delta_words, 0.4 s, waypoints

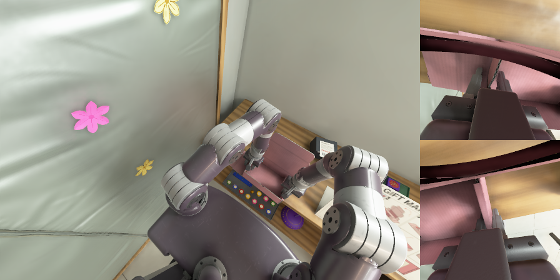R 399 846 232, 0 100 0, 74 0 -67, 13. L 232 854 389, 0 100 0, 74 0 -67, 35. Base. Head 39 56. Camera 1634, 0 83 55, 100 0 0

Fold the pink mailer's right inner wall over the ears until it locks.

R down 2 tipaway 0 close 13 L left 1 up 25 B500500500
